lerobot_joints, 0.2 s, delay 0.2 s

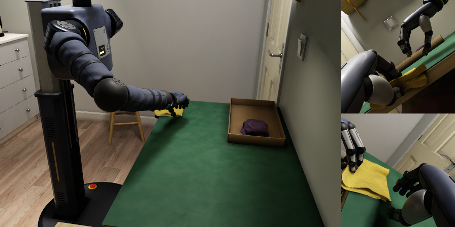R joints 66 42 -102 110 100 -5 -39, 421 34 843, 10 49 -86, 17 85 50, 30, tips 15 24 125, 21 69 125, 4 69 125, -13 70 121, -27 72 109. L joints -50 5 -13 124 -3 15 -4, 322 113 809, 77 -18 -61, -60 14 -79, 1, tips 15 -40 124, 21 -57 126, 4 -55 125, -13 -51 122, -28 -52 109. Torso joints 676. Base. Camera 605 -1211 1360, -15 91 -39, 99 17 1
{"right_j1.pos": 66.1, "right_j2.pos": 41.5, "right_j3.pos": -102.1, "right_j4.pos": 110.0, "right_j5.pos": 100.3, "right_j6.pos": -5.0, "right_j7.pos": -39.3, "right_grip.pos": 31, "right_thumb_x.pos": 14.8, "right_thumb_y.pos": 24.5, "right_thumb_z.pos": 124.6, "right_index_x.pos": 20.9, "right_index_y.pos": 69.0, "right_index_z.pos": 125.3, "right_middle_x.pos": 4.3, "right_middle_y.pos": 69.5, "right_middle_z.pos": 124.8, "right_ring_x.pos": -12.6, "right_ring_y.pos": 70.2, "right_ring_z.pos": 121.4, "right_little_x.pos": -27.4, "right_little_y.pos": 72.1, "right_little_z.pos": 109.2, "left_j1.pos": -50.1, "left_j2.pos": 5.1, "left_j3.pos": -12.8, "left_j4.pos": 123.9, "left_j5.pos": -3.3, "left_j6.pos": 15.3, "left_j7.pos": -3.8, "left_grip.pos": 1, "left_thumb_x.pos": 15.3, "left_thumb_y.pos": -39.9, "left_thumb_z.pos": 123.6, "left_index_x.pos": 20.6, "left_index_y.pos": -56.6, "left_index_z.pos": 125.8, "left_middle_x.pos": 4.4, "left_middle_y.pos": -55.5, "left_middle_z.pos": 125.0, "left_ring_x.pos": -13.0, "left_ring_y.pos": -51.5, "left_ring_z.pos": 122.1, "left_little_x.pos": -27.9, "left_little_y.pos": -52.1, "left_little_z.pos": 109.2, "t1.pos": 676.2, "forward.pos": 0.0, "left.pos": 0.0, "turn_left.pos": 0.0}

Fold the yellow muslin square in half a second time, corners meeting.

{"right_j1.pos": 65.9, "right_j2.pos": 41.6, "right_j3.pos": -101.9, "right_j4.pos": 110.0, "right_j5.pos": 100.4, "right_j6.pos": -5.1, "right_j7.pos": -39.5, "right_grip.pos": 31, "right_thumb_x.pos": 15.0, "right_thumb_y.pos": 24.5, "right_thumb_z.pos": 124.6, "right_index_x.pos": 21.0, "right_index_y.pos": 68.9, "right_index_z.pos": 125.3, "right_middle_x.pos": 4.3, "right_middle_y.pos": 69.5, "right_middle_z.pos": 124.9, "right_ring_x.pos": -12.6, "right_ring_y.pos": 70.2, "right_ring_z.pos": 121.5, "right_little_x.pos": -27.0, "right_little_y.pos": 72.5, "right_little_z.pos": 109.2, "left_j1.pos": -52.2, "left_j2.pos": 5.2, "left_j3.pos": -12.9, "left_j4.pos": 124.7, "left_j5.pos": -3.4, "left_j6.pos": 16.4, "left_j7.pos": -4.0, "left_grip.pos": 0, "left_thumb_x.pos": 16.6, "left_thumb_y.pos": -54.9, "left_thumb_z.pos": 117.6, "left_index_x.pos": 20.5, "left_index_y.pos": -46.6, "left_index_z.pos": 122.3, "left_middle_x.pos": 3.8, "left_middle_y.pos": -52.5, "left_middle_z.pos": 123.1, "left_ring_x.pos": -12.8, "left_ring_y.pos": -50.5, "left_ring_z.pos": 121.7, "left_little_x.pos": -27.9, "left_little_y.pos": -52.0, "left_little_z.pos": 109.2, "t1.pos": 676.2, "forward.pos": 0.0, "left.pos": 0.0, "turn_left.pos": 0.0}
